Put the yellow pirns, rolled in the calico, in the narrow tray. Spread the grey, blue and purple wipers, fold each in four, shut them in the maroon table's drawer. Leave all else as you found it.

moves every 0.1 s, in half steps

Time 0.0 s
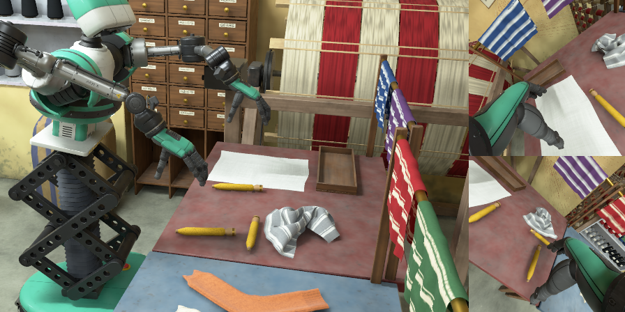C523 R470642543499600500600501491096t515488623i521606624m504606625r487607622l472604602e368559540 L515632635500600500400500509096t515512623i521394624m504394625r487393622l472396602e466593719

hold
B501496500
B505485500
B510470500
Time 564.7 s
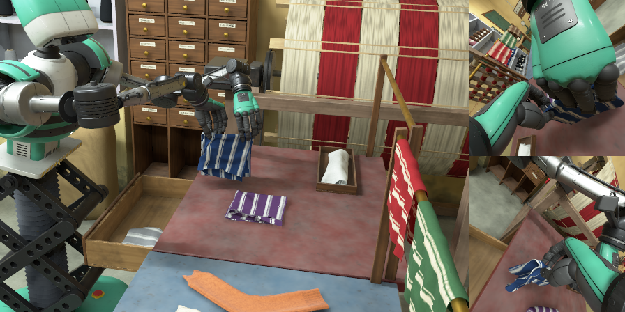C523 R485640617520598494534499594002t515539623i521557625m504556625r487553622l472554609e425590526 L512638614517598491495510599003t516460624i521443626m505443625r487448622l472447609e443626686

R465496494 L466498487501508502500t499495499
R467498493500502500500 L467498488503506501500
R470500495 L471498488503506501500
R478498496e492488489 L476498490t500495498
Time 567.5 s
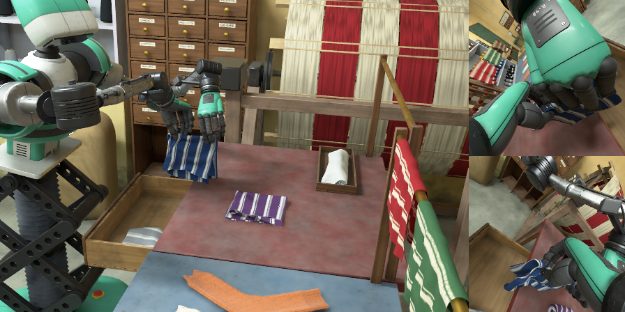C523 R459640614518598496528499596002t515539623i521557625m504556625r487552621l472554609e417586513 L485638608517598493509506599003t516461624i521443625m505443625r487449622l472447609e438632693

R459502495 L457502496502506499500
R455504497501494502500 L455504497504506498500
R455506497499494503500 L452504496504506498500
R452506499499492503500 L451506497504506498500
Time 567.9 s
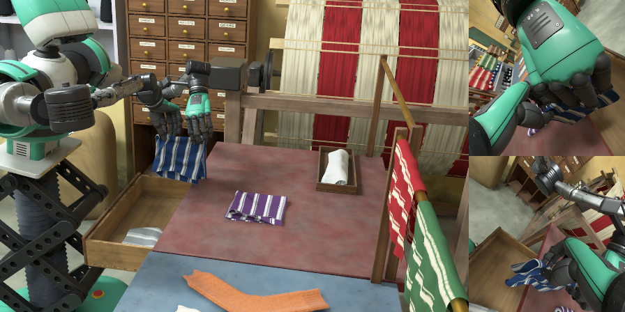C523 R450641613517599496524499597002t515539623i521557625m504556625r487552621l472554609e414587510 L476639607518598494513504599003t516461624i521443625m505443625r487449622l472447609e436633696

R450506500499492503500 L449506498502506499500
R447508499500492504500 L449508498502508499500
R449510498500494504500 L449510498502508499500
R453512498501494502500e491498491 L452512499504506498500
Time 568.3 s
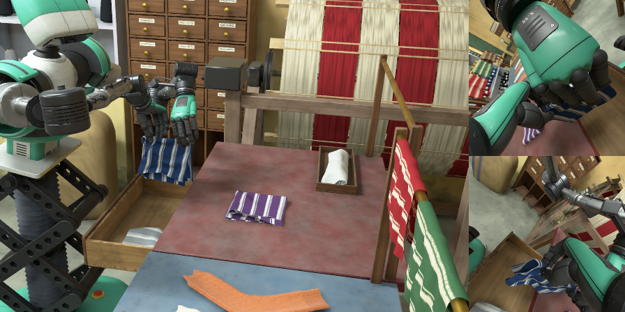C523 R440643613515599497519500598002t515539623i521557625m504556625r487552621l472554609e412588508 L466641607519598494518502598003t516461624i521443625m505443625r487449622l472447609e433635699

R458514498501494502500 L458512498502506499500e493502513
R461514496499494503500 L461514496502506499500
R471514493 L471514493
R479518491 L478516489
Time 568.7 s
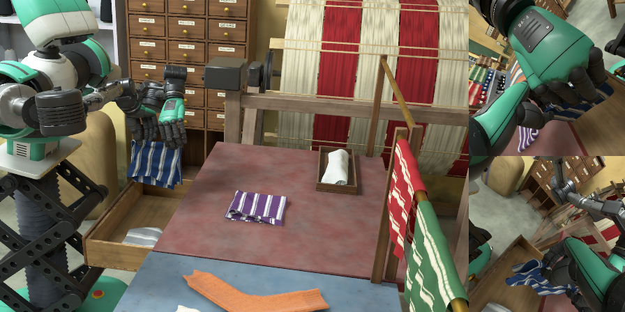C523 R432646612514599498516500599002t515539623i521557625m504556625r487552621l472554609e411588506 L458644606520598495521500598003t516461624i521443625m505443625r487449622l472447609e432636701

R486522487 L486520487500502500500
R490526485 L491526487
R493532483500498500500 L492532486
R493538483 L493538483
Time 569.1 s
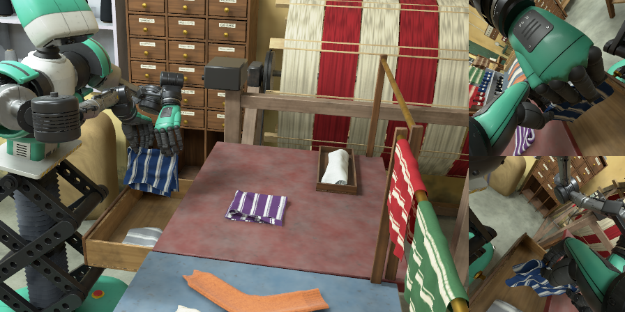C523 R430651609514599498515500599002t515539623i521557625m504556625r487552621l472554609e409591503 L456649604520598495522500597003t516461624i521443625m505443625r487449622l472447609e430638700

R495542482 L492542481
R495544482 L492544481
R495544482 L495542482
R495540482e488516490 L496540484
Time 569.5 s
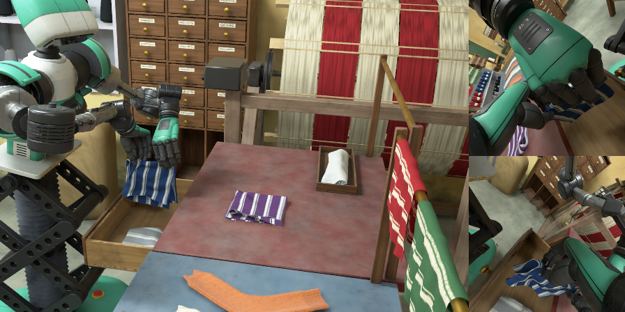C523 R429660605514599498515500599002t515539623i521557625m504556625r487552621l472554609e406596501 L455658600520598495522500597003t516461624i521443625m505443625r487449622l472447609e429642698

R496526488e492506493 L496526488
hold
hold
hold
